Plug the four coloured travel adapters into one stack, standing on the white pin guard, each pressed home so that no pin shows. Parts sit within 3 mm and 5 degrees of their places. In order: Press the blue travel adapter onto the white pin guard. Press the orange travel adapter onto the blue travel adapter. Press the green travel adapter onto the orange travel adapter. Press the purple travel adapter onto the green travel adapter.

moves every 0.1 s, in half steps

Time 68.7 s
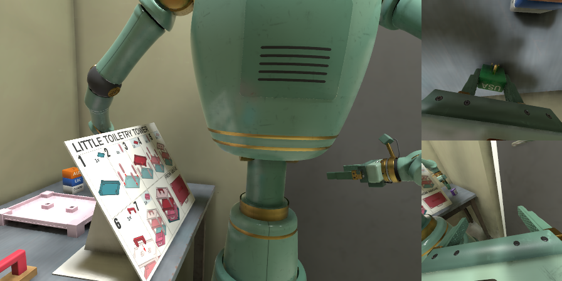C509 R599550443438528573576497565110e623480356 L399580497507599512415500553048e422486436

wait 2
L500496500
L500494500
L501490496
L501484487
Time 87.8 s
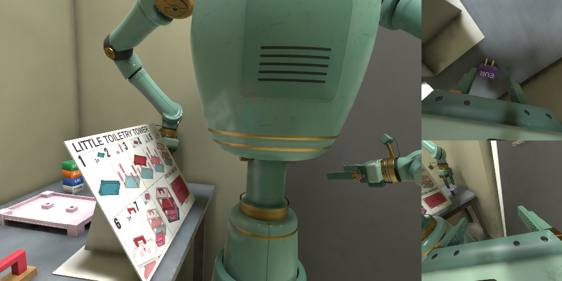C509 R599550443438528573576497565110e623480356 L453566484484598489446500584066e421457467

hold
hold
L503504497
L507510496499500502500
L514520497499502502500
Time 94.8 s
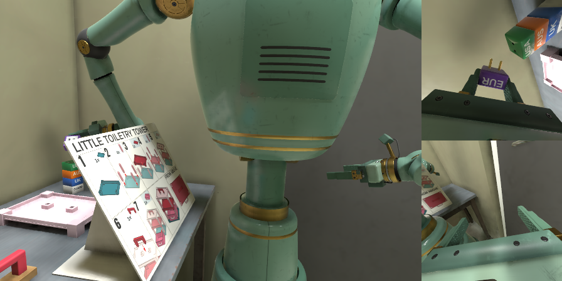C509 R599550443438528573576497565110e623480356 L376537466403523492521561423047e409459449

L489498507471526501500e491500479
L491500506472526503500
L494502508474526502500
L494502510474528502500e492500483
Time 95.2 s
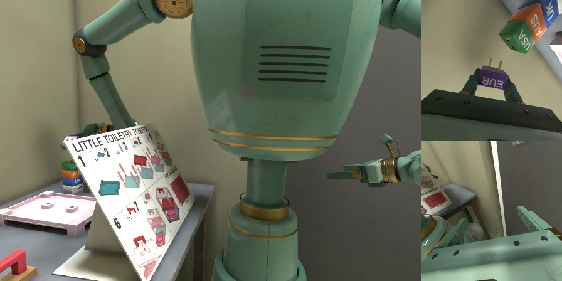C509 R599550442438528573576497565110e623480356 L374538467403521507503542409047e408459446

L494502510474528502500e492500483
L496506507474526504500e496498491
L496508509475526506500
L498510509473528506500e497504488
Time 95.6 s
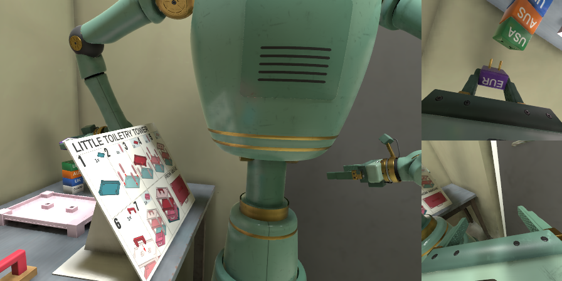C509 R599550442438528573576497565110e623480356 L373539469405521522483523404047e407459443

L500512510475526506500e497504488
L497512507477524507500
L497510507481520507500
L501508506487516505500
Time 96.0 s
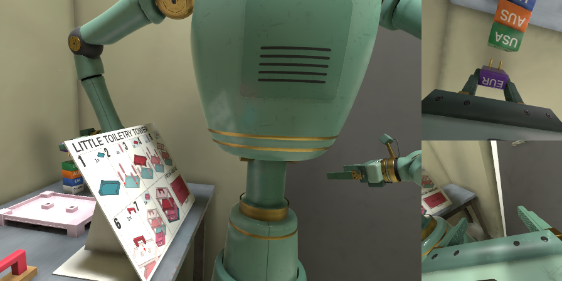C509 R599550443438528573576497565110e623480356 L373541471409521535465505406047e407460442

L501504504493508504500
L500502500494504501500
hold
hold
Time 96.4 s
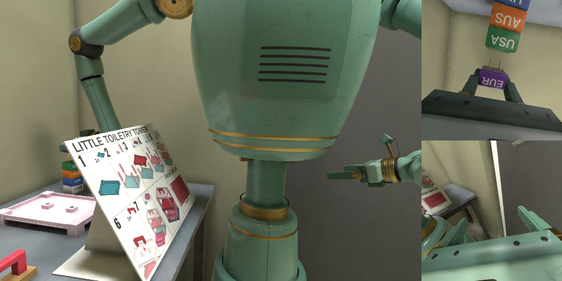C509 R599550443438528573576497565110e623480356 L373542471410521538461500408047e407460442

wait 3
L500500500
L500502500
L502506500
L504508499500502502500
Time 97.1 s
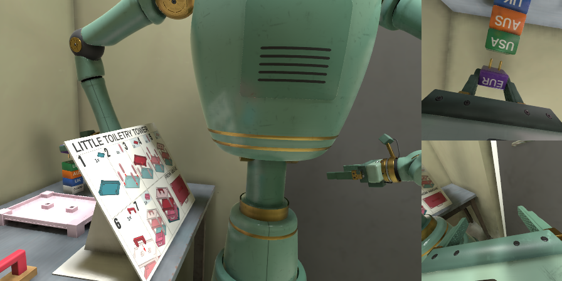C509 R599550443438528573576497565110e623480356 L373543471410521539461500408047e408461443

L504508499
L502510500
L500510500
L500510500
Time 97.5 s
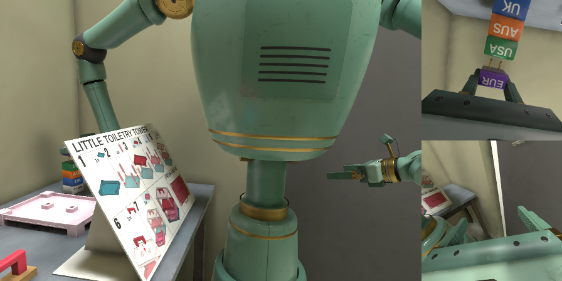C509 R599550443438528573576497565110e623480356 L373545471410520539460500408047e409463443

L500510500
L502510500
L502510500
L500508500
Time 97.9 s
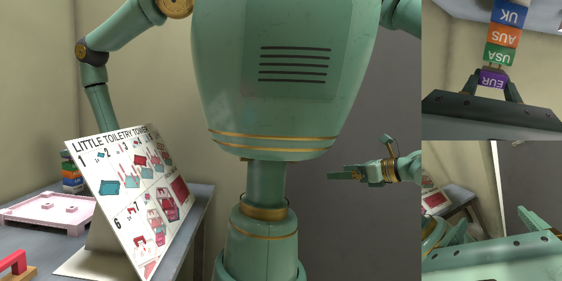C509 R599550443438528573576498565110e623480356 L374548471410520539460500408047e410466444

L500508500
L500512500
L500514500
L500514500
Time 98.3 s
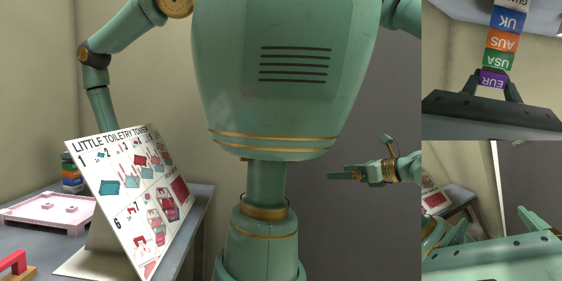C509 R599550443438528573576498565110e623480356 L374550471410520539460500408047e412467445

L500510500
L500512500
L498514500
L498518500
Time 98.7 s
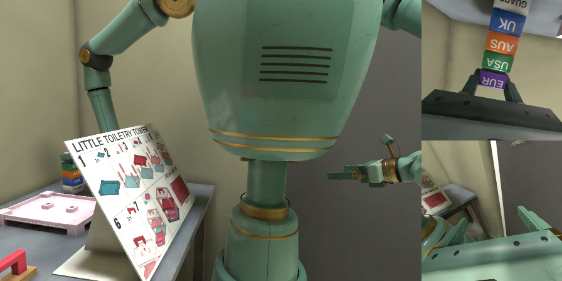C509 R600550442438528573576498565110e623480356 L374551471410519539460500408047e412469445

L500520500499500496500
L500516500
L498502500500500500500
hold
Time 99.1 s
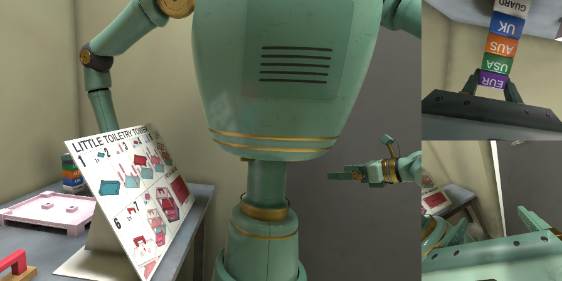C509 R600550442438528573576498565110e623480356 L374551471410520539460500408047e413469445

hold
L498502500500500500500
hold
hold
L498500500
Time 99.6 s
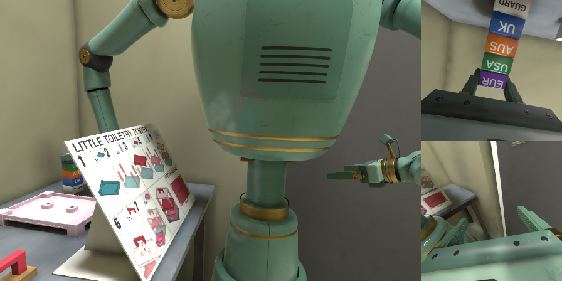C509 R600550443438528573576498565110e623480356 L374551471410520539460501408047e412469445

hold
hold
hold
L500500500500500500500
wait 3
L500500500500500500533
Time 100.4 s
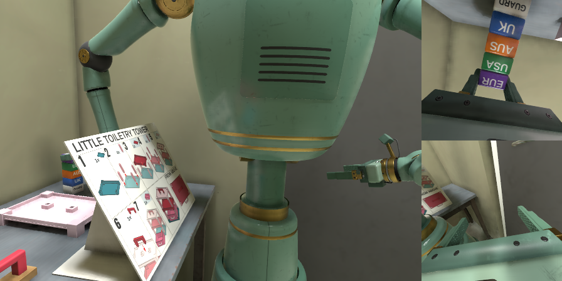C509 R599550443438528573576497565110e623480356 L374551471410520539460501408047e412469445

hold
hold
hold
hold
L500498500
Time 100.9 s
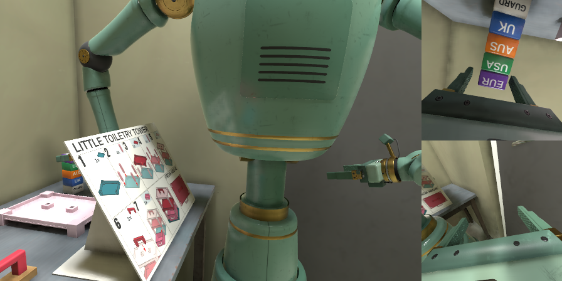C509 R599550443438528573576497565110e623480356 L374551471410520539460501408080e412469445

L502494500
L504482499
L503468497
L503456497
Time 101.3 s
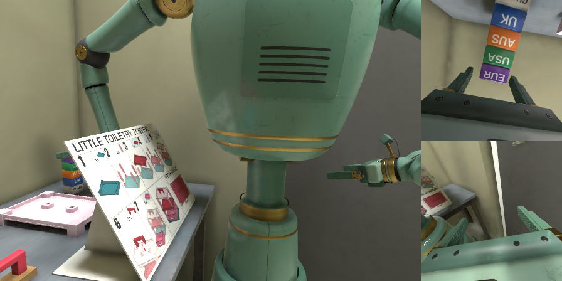C509 R599550443438528573576498565110e623480356 L374547471410521539460501408080e410465444

L505446497
L504436499
L502428500
L500422500
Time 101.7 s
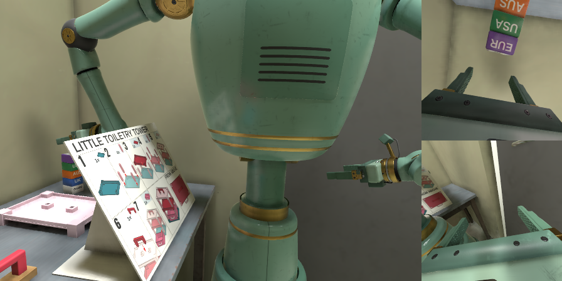C509 R599550443438528573576497565110e623480356 L375534471410521539460501408080e403454438

L500422500
L498430500
L498444500
L498462500
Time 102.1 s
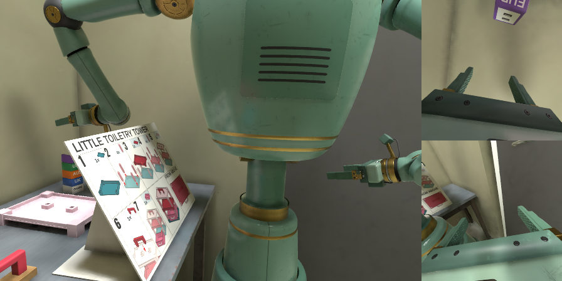C509 R599550443438528573576497565110e623480356 L375519471410521539460501408080e399443428

L498480500
hold
L500496500
L500498500
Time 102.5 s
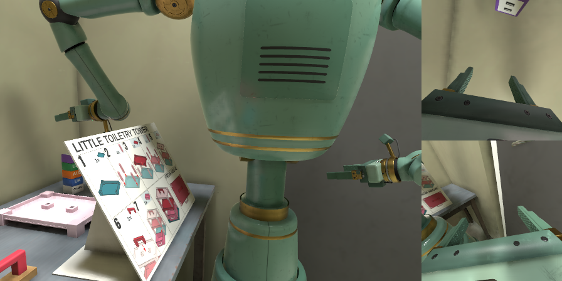C509 R599550443438528573576497565110e623480356 L375516471410520539460501408080e398442426

hold
hold
hold
hold
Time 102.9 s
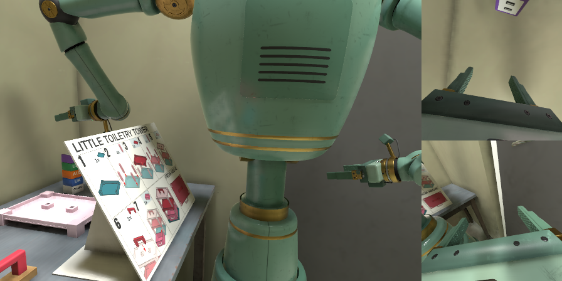C509 R599550443438528573576497565110e623480356 L375516471410520539460501408080e398442426

hold
hold
hold
hold
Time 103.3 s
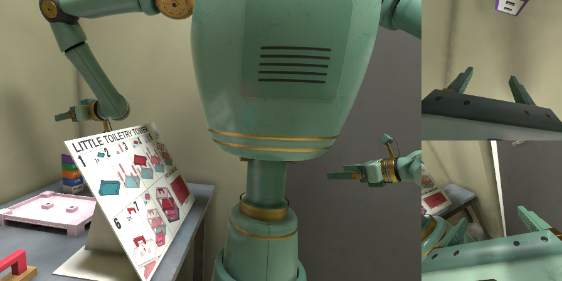C509 R599550443438528573576497565110e623480356 L375516471410520539460501408080e398442426

done
